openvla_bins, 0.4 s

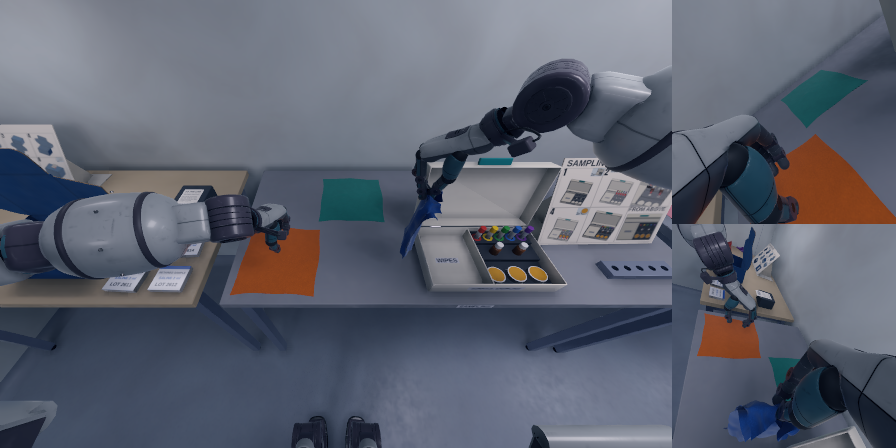R 221 -77 536, 3 68 73, -79 -44 44, 0, tips 19 51 154, 32 65 156, 5 65 155. L -170 46 682, 0 64 77, -13 76 -63, 42, tips 21 -27 153, 30 -89 154, 6 -89 154. Base. Head 0 50. Camera 672, 0 -64 -77

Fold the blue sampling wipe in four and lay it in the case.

157 133 123 126 157 159 0 128 128 128 128 128 128 128 128 128 128 128 128 128 128 128 90 128 128 128 128 128 128 128 128 128 128 128 128 128 128
